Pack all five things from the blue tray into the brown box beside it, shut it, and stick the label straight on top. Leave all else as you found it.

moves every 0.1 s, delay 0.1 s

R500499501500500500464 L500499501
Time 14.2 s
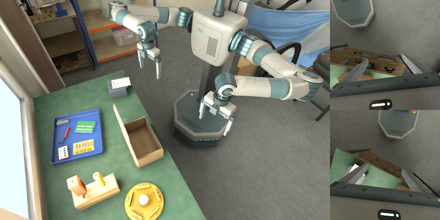C552 R475708482500600500573500431128e428652552 L554709389500600500573500432128e638653400

R493501503500502500500
R481503506500506500500
R465507511500511500500
R449510515500516500500
R438512517500519500500
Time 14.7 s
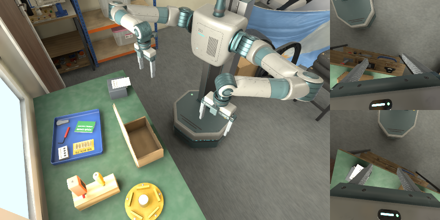C552 R468709483500600500568500426092e427653555 L554709389500600500573500432128e637653400

R432513519500521500500e490514539
R430513519500522501500e492512537
R429513520500522501500e493513536
R429513519500522501500e495511530
R429514520500522501500
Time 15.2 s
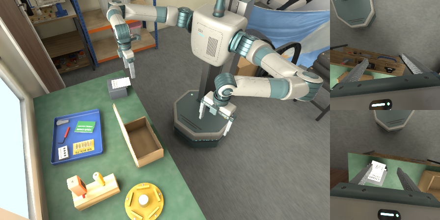C552 R441714490501600500543500410092e423659570 L554709389500600500573500432128e637653400

R430514519500522501500
R431514519500521501500
R439512517500519501500
R450509514500516501500
R467506509500511501500
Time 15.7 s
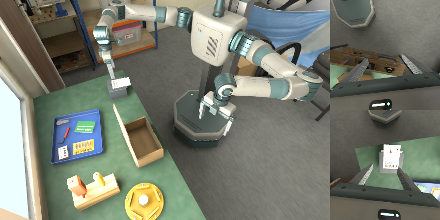C552 R414720496501600500516500401092e421663580 L554709389500600500573500432128e637653400

R482503505
L501499501
hold
hold
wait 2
R501498501
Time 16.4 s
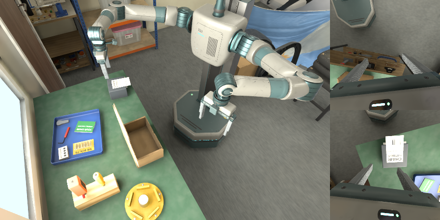C552 R407721498500600500508500400092e421665581 L554709389500600500573500432128e637653400

R502498501
hold
hold
R501498501
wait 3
B502502500
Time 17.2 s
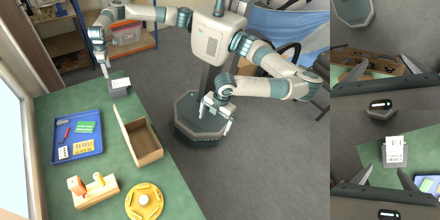C552 R407721498500600500508500400092e421664581 L554709389500600500573500432128e637653400

B508506498
B516512496
B524518494
B531523493
B538528492
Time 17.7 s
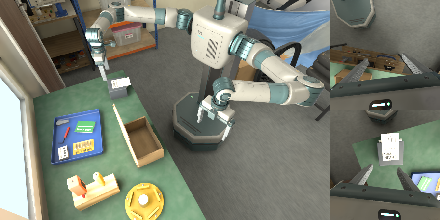C552 R405721491500600500507500400092e420664575 L550709381500600500572500431128e635653392

B544532490
B548536489
B551538488
B554540488
B556541487
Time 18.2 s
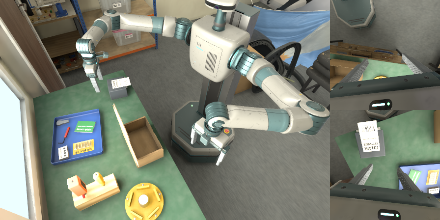C552 R399721467500600500503500400092e418664552 L539709351500600500569500428128e625653361

B556541487
B554540488
B551538489
B548536489
B544533489
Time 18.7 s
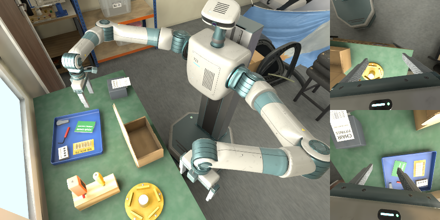C552 R390721437500600501498501400092e412664519 L524709314500600500566500425128e609653316

B538529491
B532524493
B525518495
B517512496
B509507498
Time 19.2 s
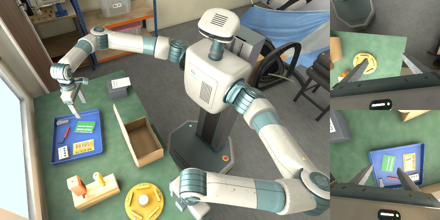C552 R384721422500600501496501400092e409664503 L516709296500600501564500423128e600653296

hold
R501499502
hold
hold
hold
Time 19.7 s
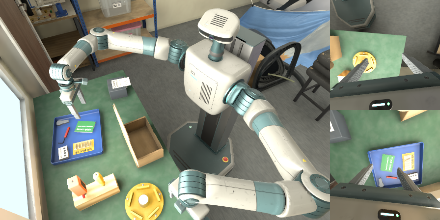C552 R384721422500600500495500400092e408664502 L516709296500600500564500423128e600653295

hold
hold
hold
hold
Re501491498
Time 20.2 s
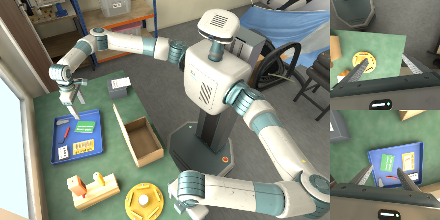C552 R384721421500600500496500400092e408664502 L515709295500600500564500423128e600653295

Re503481499
Re504475498
Re505471496
Re506470496
Re507469495
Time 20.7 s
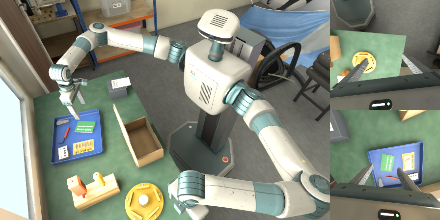C552 R384721421500600501496501400092e410658503 L515709295500600500564500423128e600653295

Re507470493
Re508469492
Re509469491
Re510468489
Re510470488
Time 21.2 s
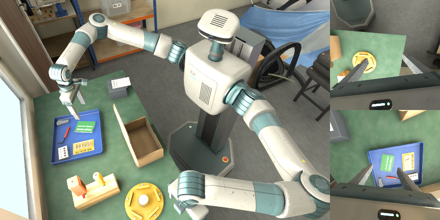C552 R384721421500600500496501400092e414642501 L515709295500600500564500423128e600653295

Re511470486
Re510474487
hold
hold
hold
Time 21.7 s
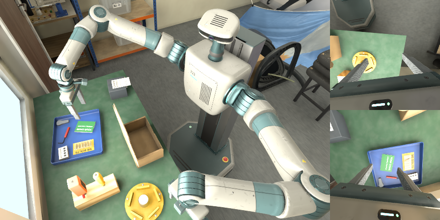C552 R384721421500600500495500400092e417633498 L516709295500600500564500423128e600653295

hold
hold
R499509499e495511496
R496520497e490522495
R493534494e485536493
R490541492e483544493
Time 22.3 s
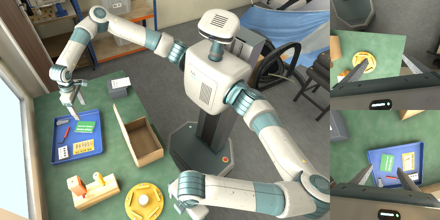C552 R384725421500600501496501400092e415638496 L516709295500600500564500423128e600653295

R491540493e484544493
R492533495
R496521497
hold
hold
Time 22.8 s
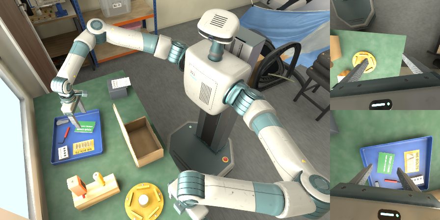C552 R380738418501600501496501400092e411649495 L515709295500600500564500423128e600653295

hold
hold
R500510501
R500520501499499501500
R500531501
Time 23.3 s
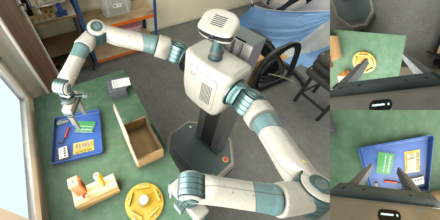C552 R380741418500600500496500400092e411651494 L516709295500600500564500423128e600653295

R501534501
R501534501
R501529501e495524497
R501519501e496520498
Re497515499
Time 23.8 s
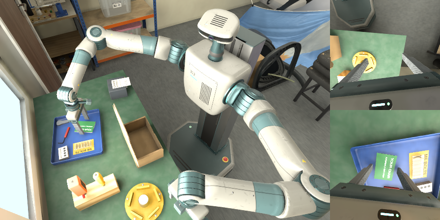C552 R380753418500600500496500400092e409657494 L515709295500600500564500423128e600653295

hold
R501500501500500500479
R501500501
hold
hold
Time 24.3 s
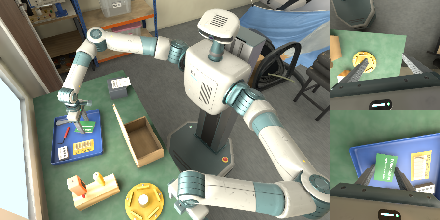C552 R380755418500600500496500400073e408660494 L515709295500600500564500423128e600653295

hold
R500500501500500500497
hold
R500500501500500500497
R501500500500500500497
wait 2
R501486501
R503471502
R513456508500498500500
R528450516500496500500e508474525
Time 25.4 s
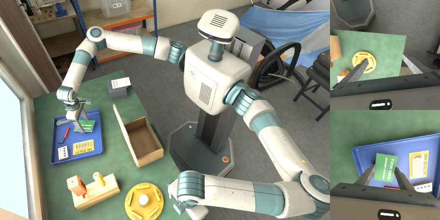C552 R381748418500600500497500400073e409657496 L515709295500600500564500423128e600653295

R545455524500494500500e510474536
R558463531500492500500e511480542 L501499501
R566472533500491499500e512484543
R570476534500490499500
R573479532500490499500
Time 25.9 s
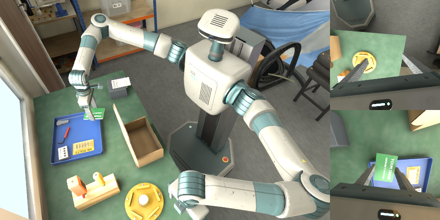C552 R402733430499600499507499400073e414649513 L516709295500600500564500423128e600653295

R575481529501490499500
R577483525501490499500e509490521
R579485519501490499500e507487510
R578487505500489499500e504481490
R575489488500488499500e500475466
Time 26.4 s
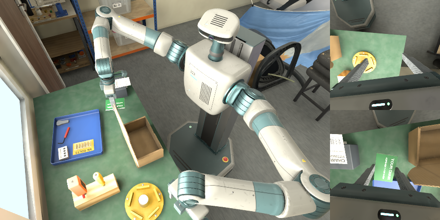C552 R429727439499600499520499402073e417646522 L515709295500600500564500423128e600653295

R565491466501487499500
R553494448501487499500
R541496434501488498500e496479412
R532498427500489498500e501485409
R526500424499490499500e505491412
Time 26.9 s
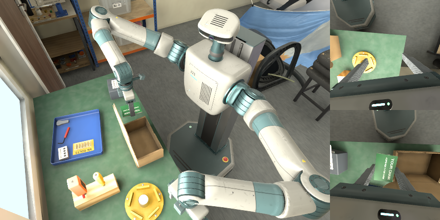C552 R452724423499600500536501407073e416635500 L515709295500600500564500423128e600653295

R522503426499490499500e507497418
R517511441499492499500
R512518458
R507517478499497500500
hold
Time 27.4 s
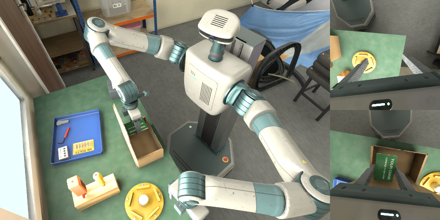C552 R459728399500600501546501411073e419634470 L516709295500600500564500423128e600653295

hold
hold
hold
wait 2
R500499501
R499499501
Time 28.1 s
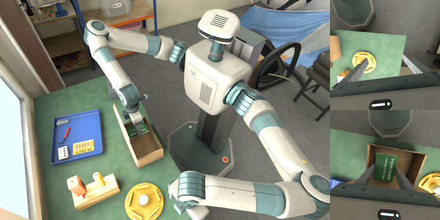C552 R460730397500600500547500412073e419635467 L516709295500600500564500423128e600653295

hold
hold
R500500502
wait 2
R499514504500501500500
R498530505500502500500
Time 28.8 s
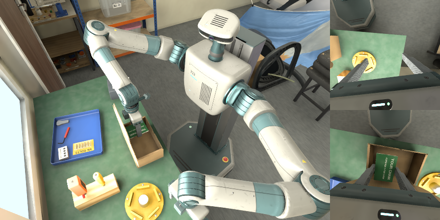C552 R459731397500600500547500411073e419636467 L516709295500600500564500423128e600653295

R498550506e491529489
R499560504500502500500e491535484
R500557503e492534484
R501546502e494529487
R501528501
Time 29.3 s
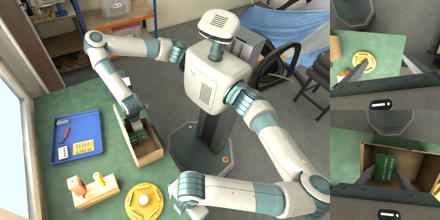C552 R459750398500600500545500410073e416646463 L515709295500600500564500423128e600653295

hold
hold
hold
hold
R500499501500500500506
hold
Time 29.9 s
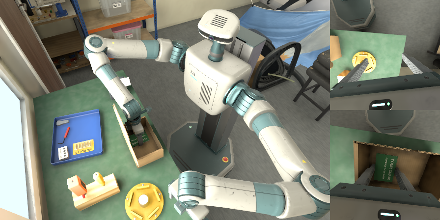C552 R459755398500600500544500410074e415650461 L516709295500600500564500423128e600653295

hold
hold
R500492502
R500478502
R500459501
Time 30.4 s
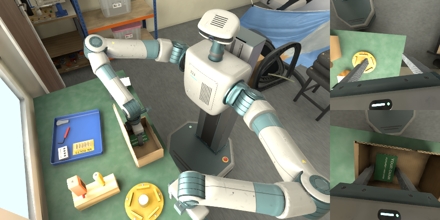C552 R459754398500600500544500410079e416650461 L516709295500600500564500423128e600653295

R500440501e507466517
R499431508500500500482e508461526
R496430520e507462538
R492444538500501499500e503472552
R487465557500502499500e498487567
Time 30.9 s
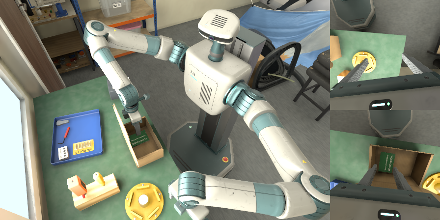C552 R458730401499600500544500410061e418637469 L516709295500600500564500423128e600653295

R483484571500503499500e495501579
R480496578500503500500e496512586
R473501577501504500500e499518588
R465504572501504500500e502527589
R452506559501504500500e504532579
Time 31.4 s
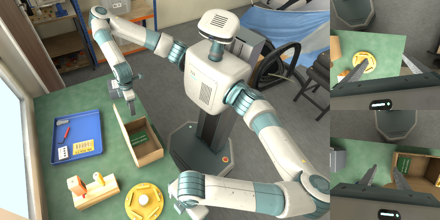C552 R449725428500600499541499409061e416636501 L515709295500600500564500423128e600653295

R438508541501504500500e504531560
R429510519501504500500e501524532
R424512497501504501500e496515504
R426513478501504501500e490509478
R430513463501504501500e486505458
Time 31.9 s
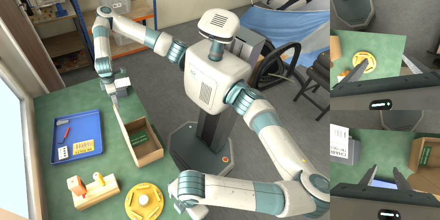C552 R424728439501600499536499407061e417647524 L515709295500600500564500423128e600653295

R436513451e485503444
R443513442500503502500e485504433
R449512435500503502500e487506427
R455512430499504502500e490507422
R459512428e494510419
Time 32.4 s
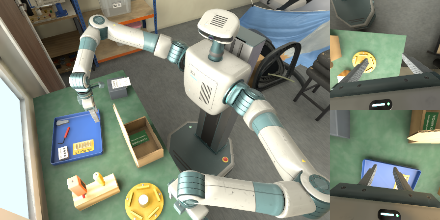C552 R399734415501600500531500405061e411649498 L515709295500600500564500423128e600653295

R462512427499503502500
R466510433499503502500
R473508444
R481506460500502501500
R489504477
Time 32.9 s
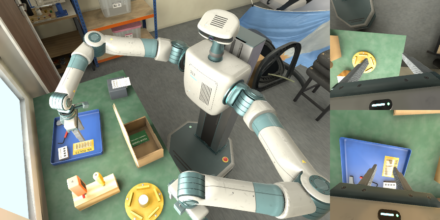C552 R386737391501600500527500404061e412654471 L515709295500600500564500423128e600653295

hold
R499501497499500501500
hold
hold
R500510499
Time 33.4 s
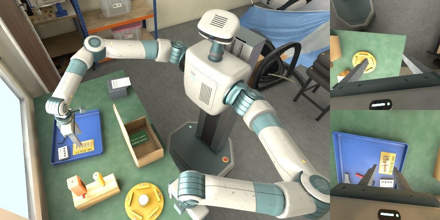C552 R385738388500600500527500404061e412655467 L516709295500600500564500423128e600653295

R500520498
R500530498
R500534499
R501533500e499516493
R501529500499500501500e499514494
